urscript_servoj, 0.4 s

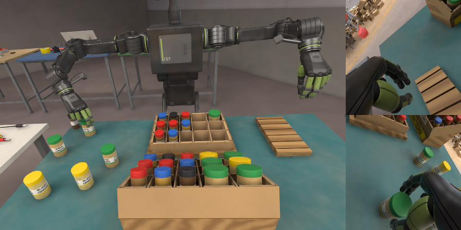R joints 78 89 -90 100 116 -53 -51, 404 -413 873, -1 0 -100, 65 76 -1, 58, tips 15 11 124, 23 83 125, 7 83 125, -10 40 66, -21 39 60. L joints 115 83 -105 99 85 -64 17, 480 456 1005, 0 -1 -100, -100 0 0, 15, tips 15 -32 124, 24 -62 126, 7 -62 125, -10 -41 66, -21 -39 59. Torso joints 374. Base. Camera 1116 46 1317, -85 -7 -51, -4 100 -7
servoj([1.3696, 1.5561, -1.5683, 1.7395, 2.0332, -0.9199, -0.8942]) # right
rq_move(102) # right
set_thumb([0.015, 0.011, 0.124]) # right
set_index([0.023, 0.083, 0.125]) # right
set_middle([0.007, 0.083, 0.125]) # right
set_ring([-0.010, 0.040, 0.066]) # right
set_little([-0.021, 0.039, 0.060]) # right
servoj([2.0135, 1.4547, -1.8349, 1.7289, 1.4759, -1.1164, 0.2975]) # left
rq_move(216) # left
set_thumb([0.015, -0.032, 0.124]) # left
set_index([0.024, -0.062, 0.126]) # left
set_middle([0.007, -0.062, 0.125]) # left
set_ring([-0.010, -0.041, 0.066]) # left
set_little([-0.021, -0.039, 0.059]) # left
set_torso([0.374])
set_base([0.000, 0.000, 0.0000])

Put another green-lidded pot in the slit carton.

servoj([1.3695, 1.5572, -1.5675, 1.7438, 2.0307, -0.9189, -0.8899]) # right
rq_move(128) # right
set_thumb([0.015, 0.016, 0.124]) # right
set_index([0.023, 0.078, 0.125]) # right
set_middle([0.007, 0.078, 0.125]) # right
set_little([-0.021, 0.039, 0.059]) # right
set_middle([0.007, -0.062, 0.124]) # left
set_ring([-0.010, -0.041, 0.065]) # left
set_base([0.000, 0.000, -0.0004])
